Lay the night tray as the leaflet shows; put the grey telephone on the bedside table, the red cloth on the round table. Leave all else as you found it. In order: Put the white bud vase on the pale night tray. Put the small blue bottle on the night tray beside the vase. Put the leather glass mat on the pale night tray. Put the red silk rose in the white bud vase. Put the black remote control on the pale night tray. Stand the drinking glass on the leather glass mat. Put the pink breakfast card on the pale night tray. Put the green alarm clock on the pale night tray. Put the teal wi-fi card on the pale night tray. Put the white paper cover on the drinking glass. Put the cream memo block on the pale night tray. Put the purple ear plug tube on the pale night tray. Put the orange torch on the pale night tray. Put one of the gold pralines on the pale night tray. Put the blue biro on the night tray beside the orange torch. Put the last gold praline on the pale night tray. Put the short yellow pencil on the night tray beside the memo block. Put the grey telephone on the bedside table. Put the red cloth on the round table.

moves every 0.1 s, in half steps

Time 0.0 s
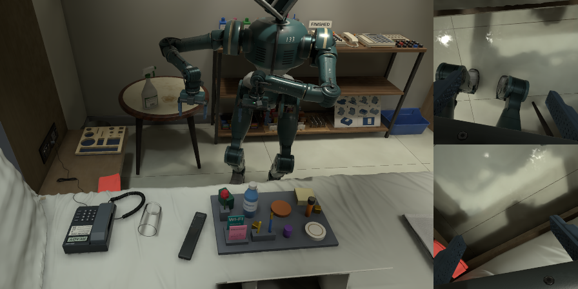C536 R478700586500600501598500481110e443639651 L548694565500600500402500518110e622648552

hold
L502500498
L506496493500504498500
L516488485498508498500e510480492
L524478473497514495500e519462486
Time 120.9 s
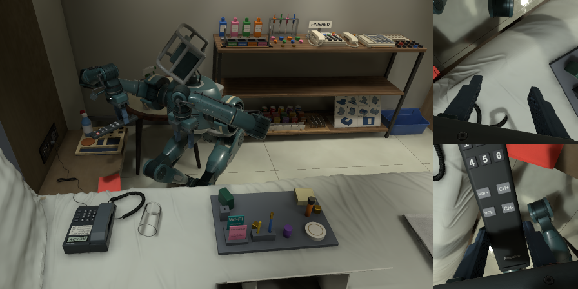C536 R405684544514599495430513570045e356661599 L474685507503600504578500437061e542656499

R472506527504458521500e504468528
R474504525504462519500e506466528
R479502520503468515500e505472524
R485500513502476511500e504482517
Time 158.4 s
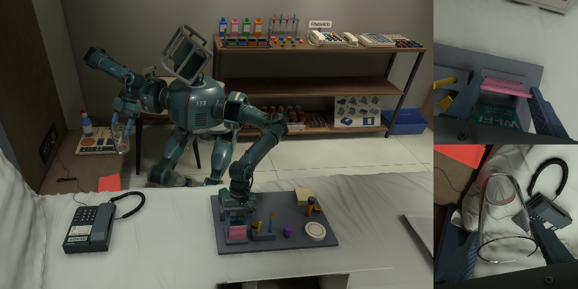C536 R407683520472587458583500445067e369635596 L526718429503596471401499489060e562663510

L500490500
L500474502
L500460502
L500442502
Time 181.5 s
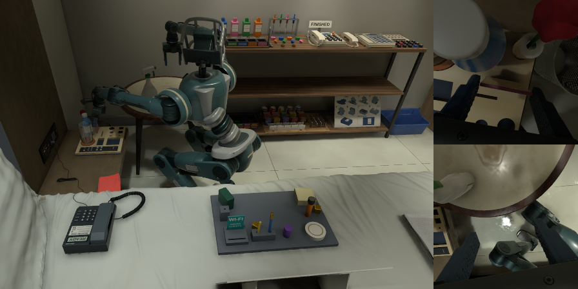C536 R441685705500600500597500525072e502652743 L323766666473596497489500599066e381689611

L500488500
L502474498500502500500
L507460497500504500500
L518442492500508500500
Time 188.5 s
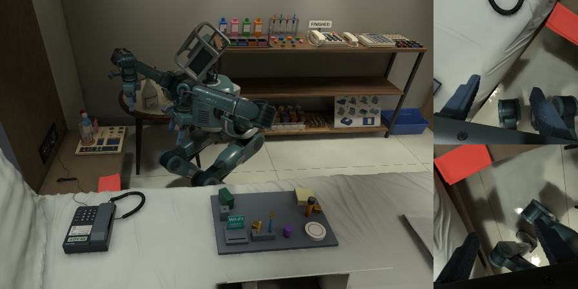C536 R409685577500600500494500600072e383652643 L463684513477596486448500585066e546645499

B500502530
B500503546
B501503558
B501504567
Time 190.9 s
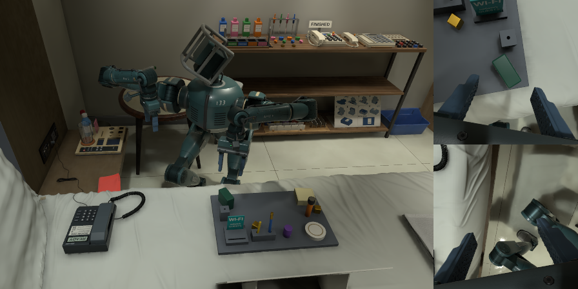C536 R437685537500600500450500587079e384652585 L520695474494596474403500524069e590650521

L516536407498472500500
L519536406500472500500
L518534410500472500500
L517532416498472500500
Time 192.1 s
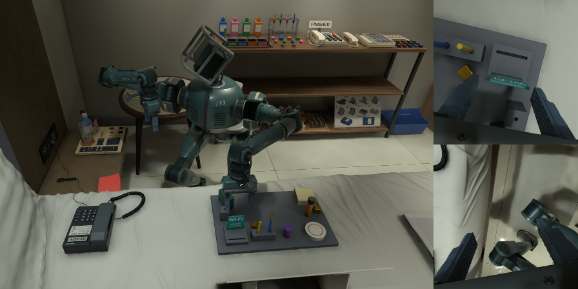C536 R437685537500600500450500587079e384652585 L527708441504596474401501488069e575657511

L491512496
L491528496498500502500
L494538499
L498538500
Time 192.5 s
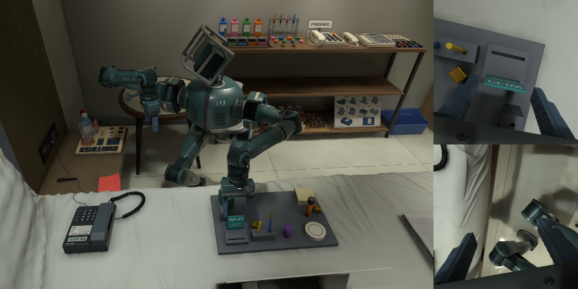C536 R437685537500600500450500587079e384652585 L525713440503596472401499488069e575659510

L500528500
L500520500
L500512500
L500504500
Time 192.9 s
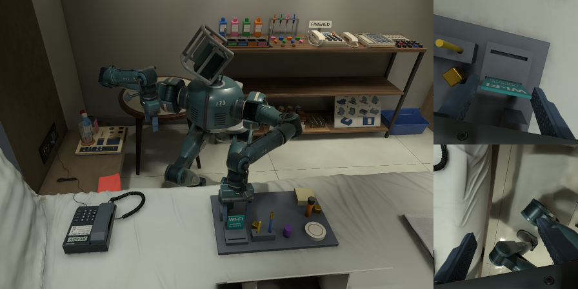C536 R437685537500600500450500587079e384652585 L525718440503596472401499488069e575661509

hold
L500500500
hold
L500500500500500500497
hold
L500500500500500500497
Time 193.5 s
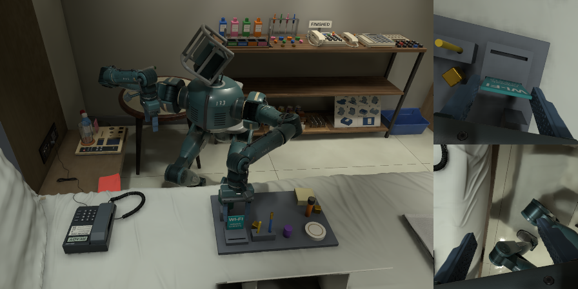C536 R437685537500600500450500587079e384652585 L525718440503596472401499488066e575661509

hold
L500500500500500500497
hold
L500500500500500500497
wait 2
L500500500500500500496
L500500500500500500508
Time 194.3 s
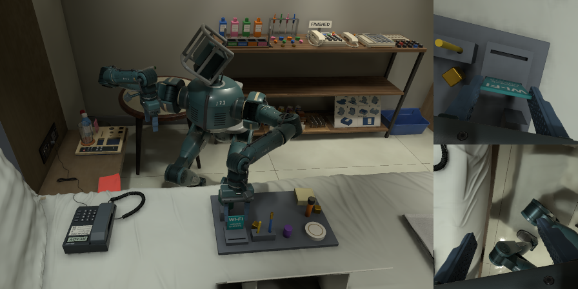C536 R437685537500600500450500587079e384652585 L525718440503596472401499488060e575661509

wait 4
L500496500
L500490500
L500476500
L500464500
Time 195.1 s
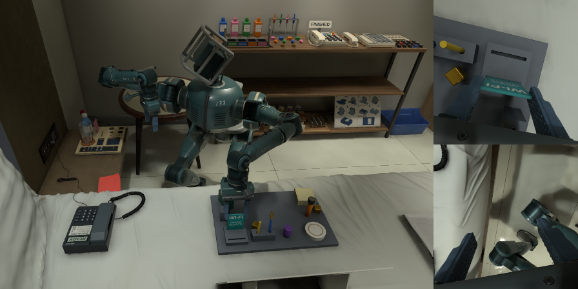C536 R437685537500600500450500587079e384652585 L525714440503596472401499488060e575661510

L499450506
L497442514500502498500e497470512
L495440532500504498500e508466518
L495446552500506498500e522468521
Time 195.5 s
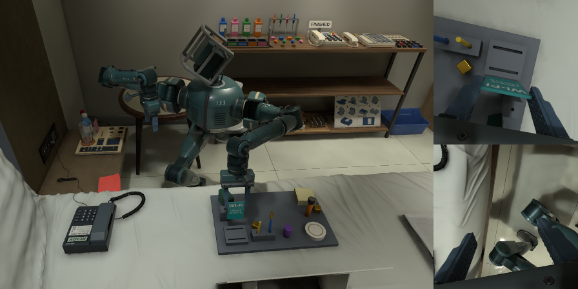C536 R437685537500600500450500587079e384652585 L524704444503596472401500490060e576655512

L492458574502508500500e535472526
L488464590502510500500
L489470598502510500500
L488472600502508500500
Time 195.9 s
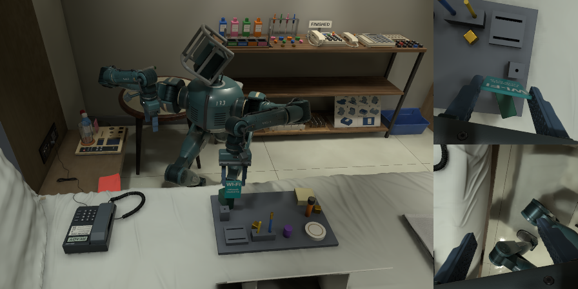C536 R437685537500600500450500587079e384652585 L522695464501596472400500497060e584650518

L488472602502508498500e529478527
L488472602502510498500e525476528
L488472600502510500500e521480527
L489474598502510500500e517482524
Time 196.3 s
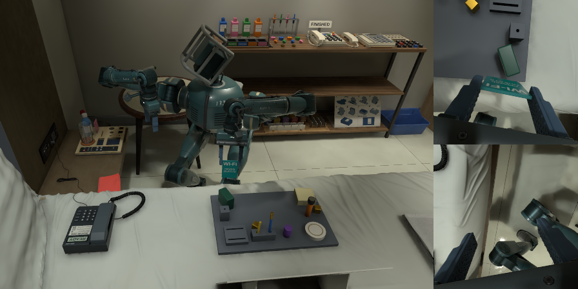C536 R437685537500600500450500587079e384652585 L519689486499596473400500504060e589645524

L490476592502508498500e512482521
L490478582504508499500e506482518
L491484561504506501500
L493488539502504500500
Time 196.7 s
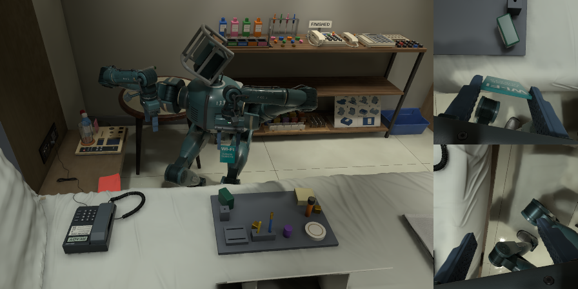C536 R437685537500600500450500587079e384652585 L517685501498597474400500509060e591642528

L496494520
L499498506
hold
hold
B499502505
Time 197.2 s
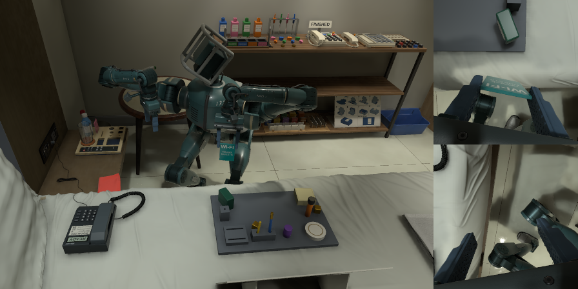C536 R437685537500600500450500587079e384652585 L516684503498597474401500510060e591641528

B498507519
B495515537
B493520551
B492523558
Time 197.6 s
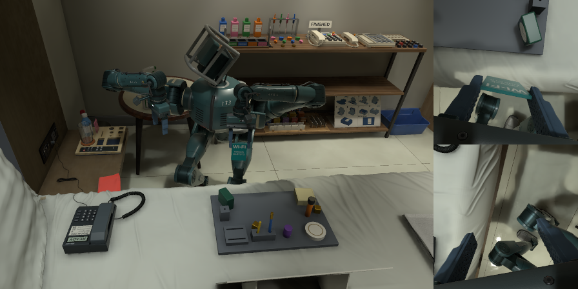C536 R450685531500600500442500582079e392652574 L532684504500597474400500500060e604641537

B493521555
B494517543
B497510525
hold
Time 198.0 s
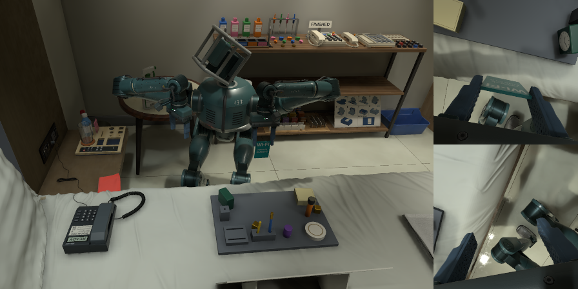C536 R468684525500600500432500573079e406652560 L553684509503597475401500488060e620641551

hold
hold
hold
hold
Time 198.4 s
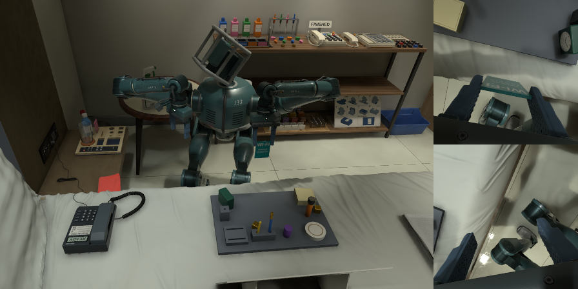C536 R468685525500600500432500573079e405652560 L553684509503597475401500488060e620641550

R508506492500502500500
R518512482
R532522466500504500500
R545530455500508500500
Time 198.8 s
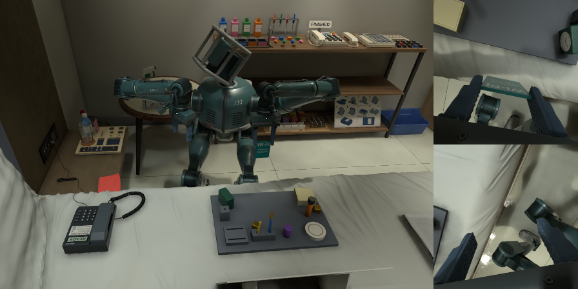C536 R471687521500600500434500575079e409652556 L553684509503597475401500488060e620641550

R555538445500510500500
R561540438500510500500
R561542436500508500500e560502452
R561542436498508500500
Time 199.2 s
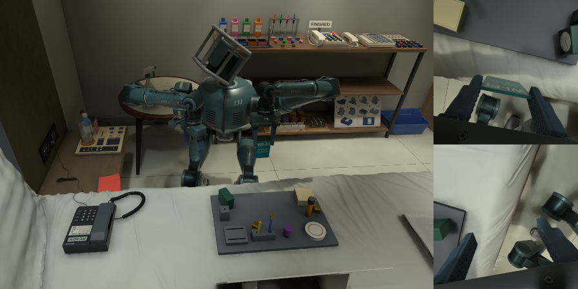C536 R484696508500600501439499579079e420653545 L553684509503597475401500488060e620641550

R561542436498510500500
R561542436498510500500
R563542436498510500500
R563542438498510498500
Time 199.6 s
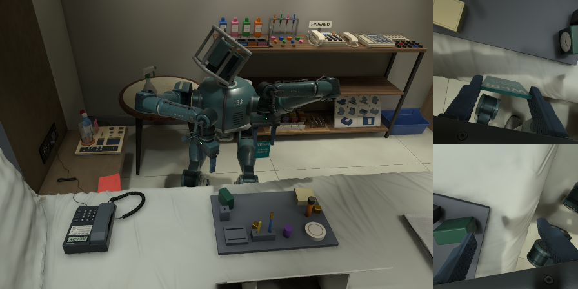C536 R497704495500600500445500583079e435657536 L553684509503597475401500488060e620641550

R561542436500510498500e579522468
R559540437500510500500e584522473
R556538441498508500500e583526477
R550534448498508500500e575528484
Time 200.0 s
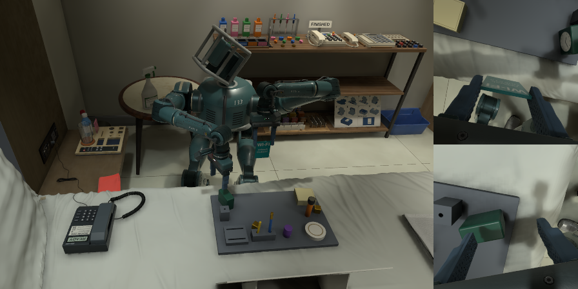C536 R510713482500600501451499587079e453662530 L553684509503597475401500488060e620641550

R537524461498506500500
R524516475498504500500
R511508486
hold
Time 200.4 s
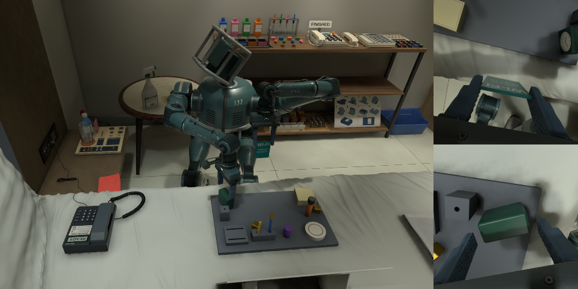C536 R516717476500600500454500589079e463666528 L553684509503597475401500488060e620641550

hold
hold
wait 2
R498498500
hold
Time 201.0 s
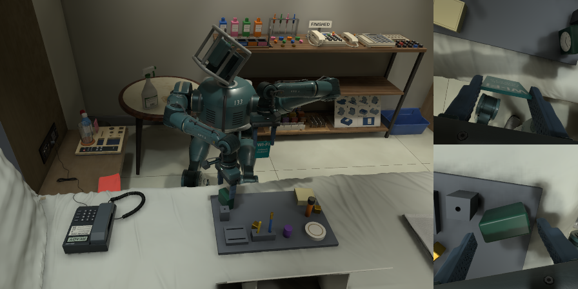C536 R516717476500600500454500589079e462666528 L553684509503597475401500488060e620641550

hold
hold
R504506501502498500500
R506514501
R506524501500498500500
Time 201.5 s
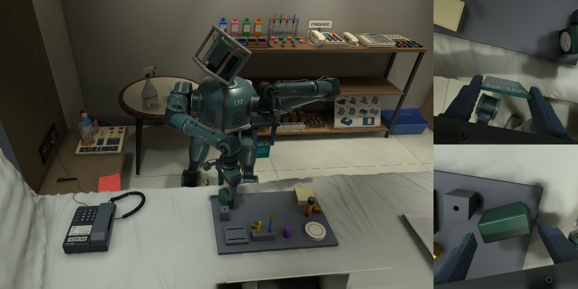C536 R516718476500600501453499588079e463667528 L553684509503597475401500488060e620641550

R502530498500498500500
R500528500
R502522500
R500514500
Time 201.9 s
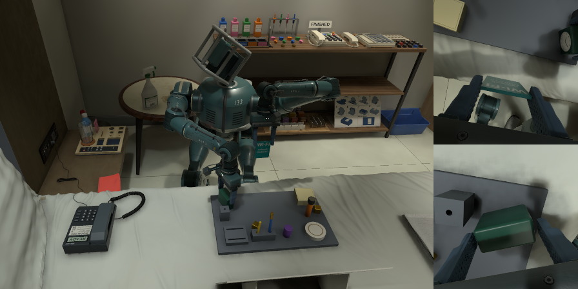C536 R517724476500600501452499588079e463669528 L553684509503597475401500488060e620641550

R500508500
R500504500
R500502500
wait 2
R500500500500500500496
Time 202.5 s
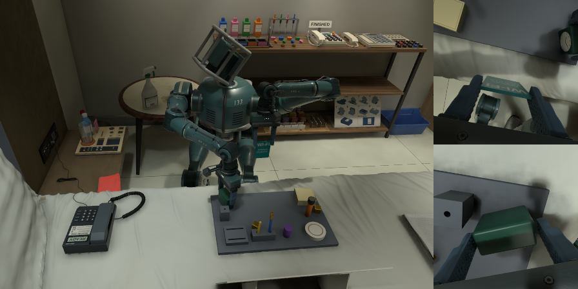C536 R517725476500600501452499588079e463670527 L553684509503597475401500488060e620641550

hold
R500500500500500500496
R500500500500500500496
R500500500500500500496
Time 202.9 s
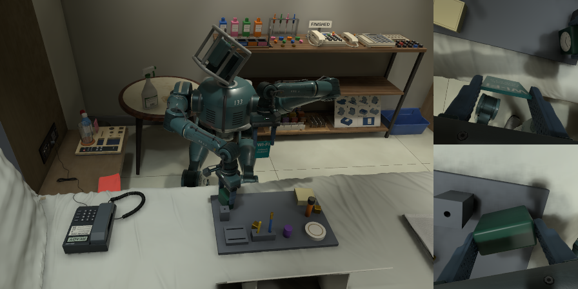C536 R517725476500600501452499588071e463670527 L553684509503597475401500488060e620641550

R500500500500500500496
hold
R500500500500500500496
R500498500
R500494500
R498484502500498500500
R497472505500496500500
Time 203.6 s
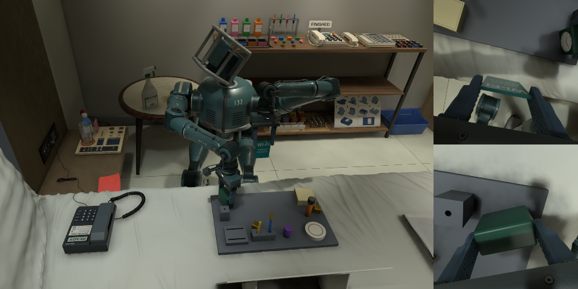C536 R517724476500600501452499587070e462669528 L553684509503597475401500488060e620641550

R487462512500488500500e482476506
R476456523500478500500e461466512
R463454537500466500500
R452456549500456500500
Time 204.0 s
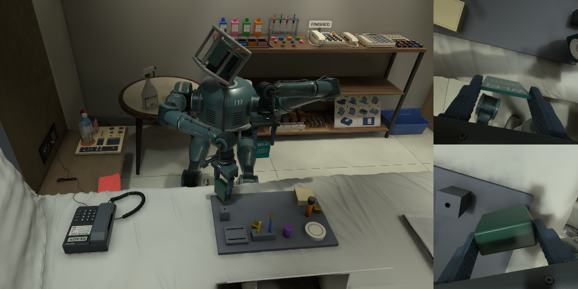C536 R512715481500600500438500579070e455663529 L553684509503597475401500488060e620641550

R445458555500448500500
R442458559500446500500
R442458559502446500500e424482528
R442460559502446500500e430482532
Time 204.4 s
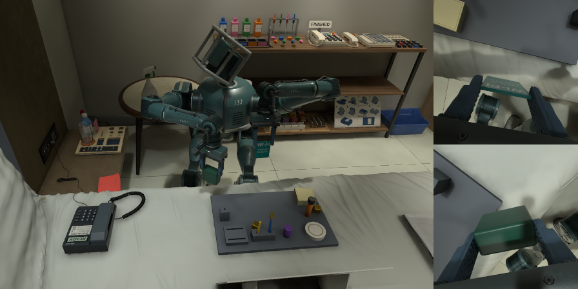C536 R500706493500600500413500550070e437659534 L553684509503597475401500488060e620641550

R442458561502444502500e433484534
R442458559500446502500e435490537
R442458559500446500500e437494537
R442458559502446500500e440498538
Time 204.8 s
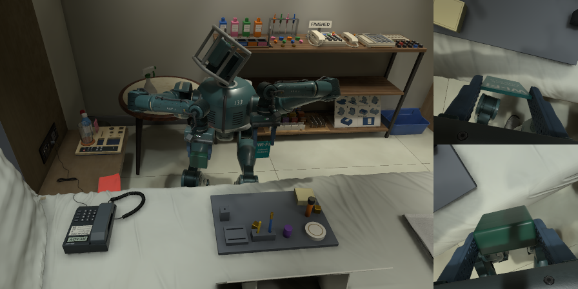C536 R487698505500600500401500511070e423657542 L553684509503597475401500488060e620641550

R442458559502444500500e444500539
R442460559502444500500e447490548
R442460557500448502500e452482553
R447462554500452502500e457490548
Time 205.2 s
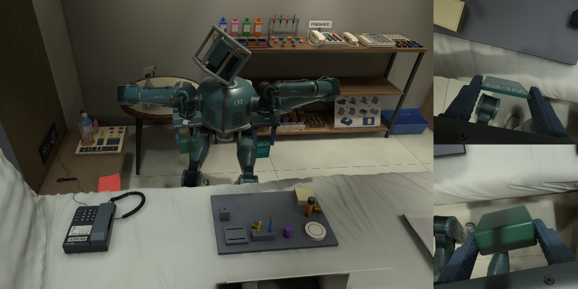C536 R476690516500600500403500476070e411655552 L553684509503597475401500488060e620641550

R458470542502462500500e468500534
R471480528502474500500
R484488517502484500500
R494494507500492500500
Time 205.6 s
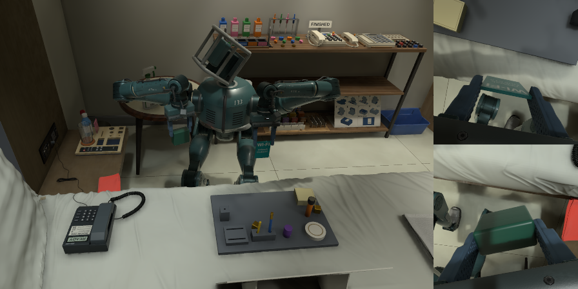C536 R468684525500600500413500451070e406655557 L553684509503597475401500488060e620641550

hold
hold
hold
B500500499
B499498491
